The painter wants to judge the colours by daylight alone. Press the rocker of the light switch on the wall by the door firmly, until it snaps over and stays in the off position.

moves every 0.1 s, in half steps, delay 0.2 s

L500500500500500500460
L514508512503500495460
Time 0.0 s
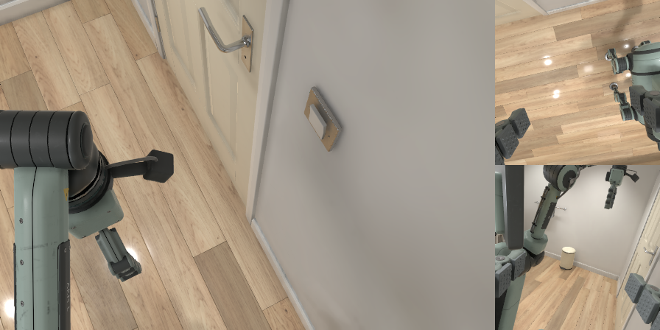C568 R535660173429507570570503571116e563735102 L462649292500600500545500411116e460628217

L537522529509498487460
L557534548513496478500e509502500
L572538558516496472460e507502499
L576540562519496469460e509504500
L578542563519494469460e512506499
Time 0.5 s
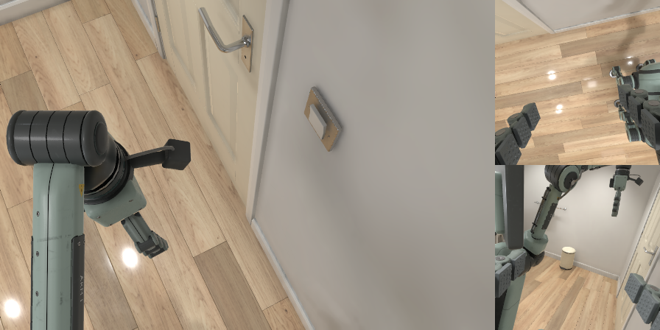C568 R535660173429507570570503571116e563735102 L472654300512599507547500412090e462628217

L579542561519494469460e518508500
L578540563519496469460e534514503
L578540563519496469461e535516506
L578540563519494469500e523512507
L579538561520494468500e515510510
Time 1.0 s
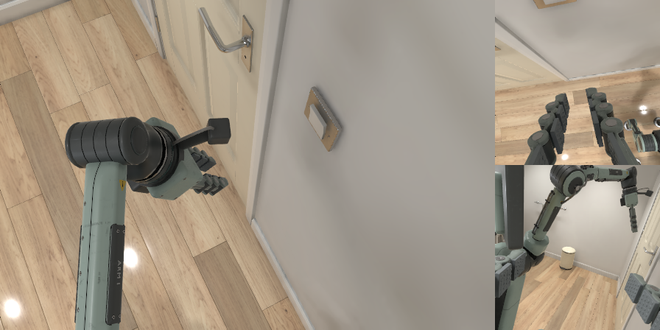C568 R535660173429507570570503571116e563735102 L496667319541587526551501414010e469632219

L579536561520496468500e514508513
L576534559519496471500e513508520
L573528556518494473500e510508521
L563522544516496477500
L549512533511498481500
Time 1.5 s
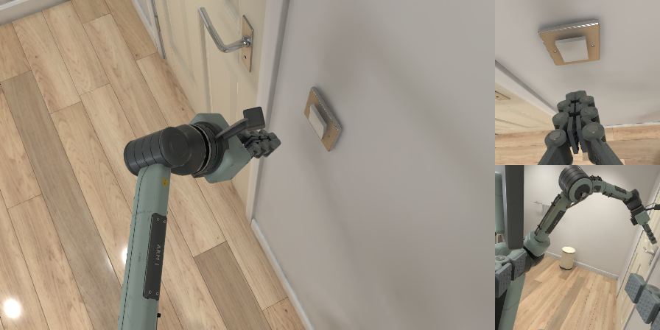C568 R535660173429507570570503571116e563735102 L515676334560570540555500417000e472634223

L531506519508498488500
hold
hold
hold
hold
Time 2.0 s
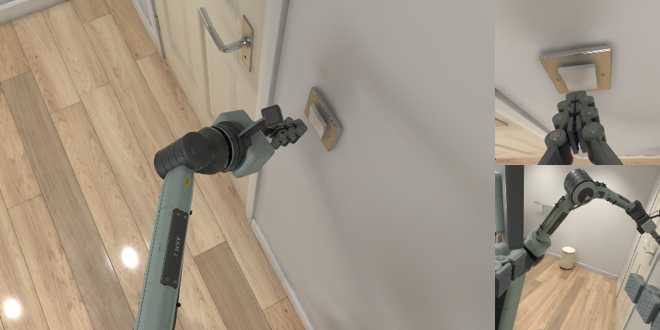C568 R535660173429507570570503571116e563735102 L525679340566559546557500418000e474635227

L504498502
L507494504
L507494504
L507496504
L509494504
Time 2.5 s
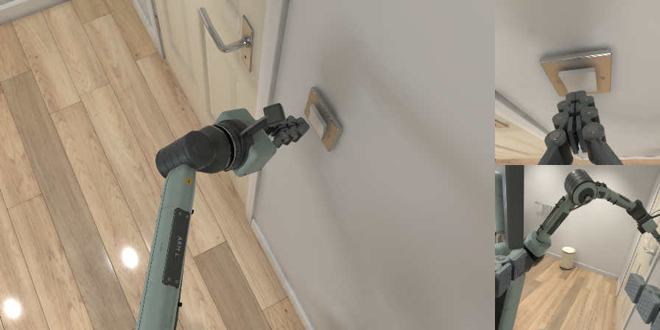C568 R535660173429507570570503571116e563735102 L526678340566559546557500418000e474636228

L509494504
L509498504
L509500504
L511500505
L511500505
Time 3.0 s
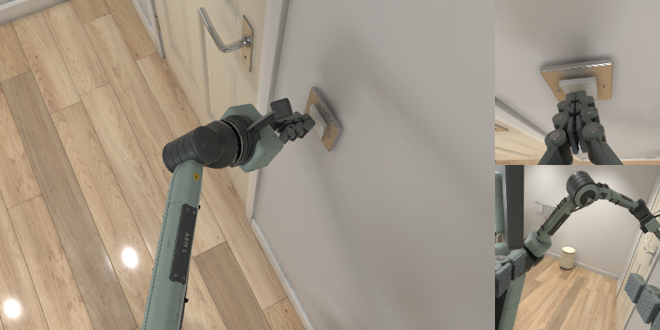C568 R535660173429507570570503571116e563735102 L528677341566559546557500418000e475637229

L509500504
L509500504
L513500506
L500500500
hold
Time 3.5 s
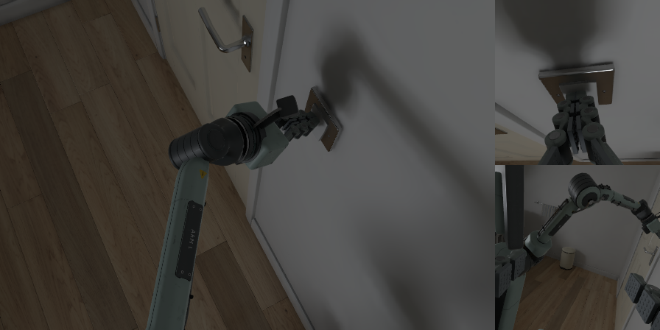C568 R534660172429507570570502571116e563735102 L529677342566559546557500418000e476637230

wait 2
L502500501
hold
L493498496500500500540
L469496482500500500540
L446490469500500500540
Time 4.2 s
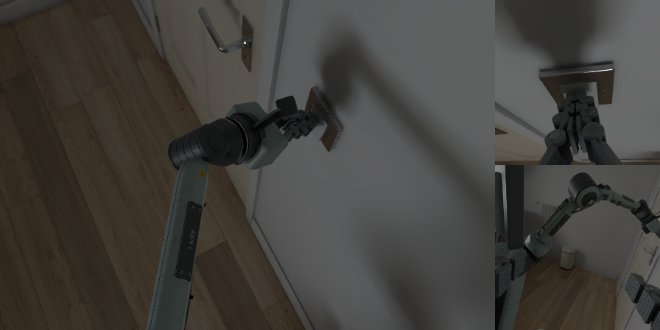C568 R535660173429507570570503571116e563735102 L529677342566559546557500418000e476637229

L435476464500500500540
L436468462500500500540
L443464463500500500540e466480461
L450464466499500502540e474486467
L463470475499500502540e498496477
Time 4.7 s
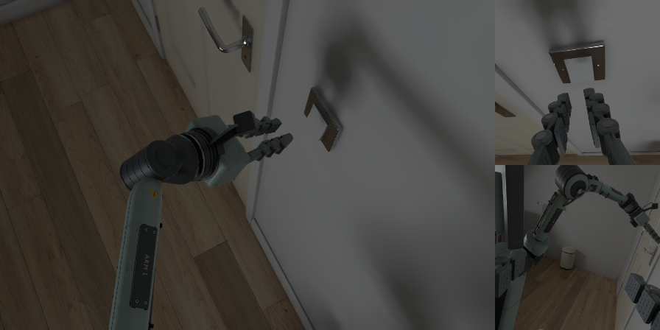C568 R535660173429507570570503571116e563735102 L514671333567558546557500418026e470632221

L480480486499500502540e513504486
L494492495499500502540e511504496
L498498499500500500540e504502502
hold
hold
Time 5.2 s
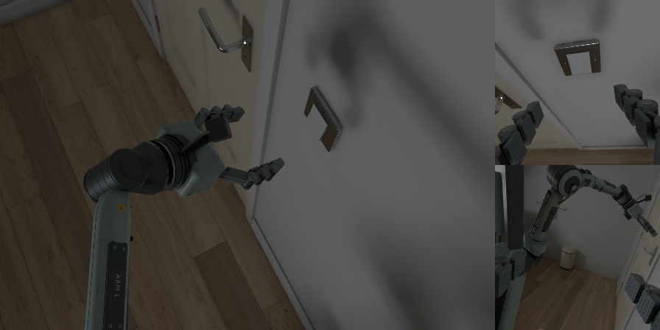C568 R535660173429507570570503571116e563735102 L507665328566559546557500418096e468631215

hold
hold
hold
hold
hold
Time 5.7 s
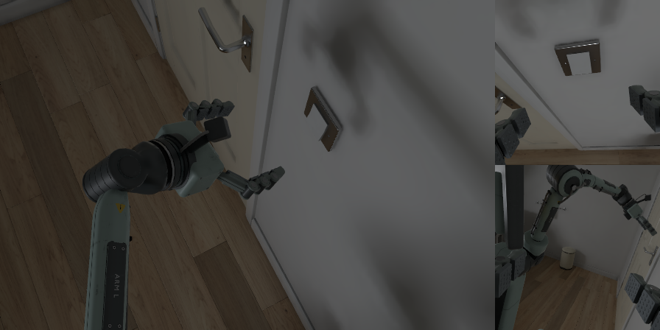C568 R535660173429507570570503571116e563735102 L507665328567559546557500418116e468631215

hold
hold
hold
hold
hold
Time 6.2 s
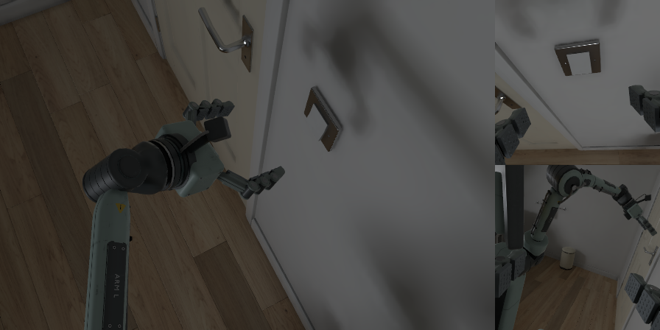C568 R535660173429507570570503571116e563735102 L507665328566559546557500418116e468631215

done
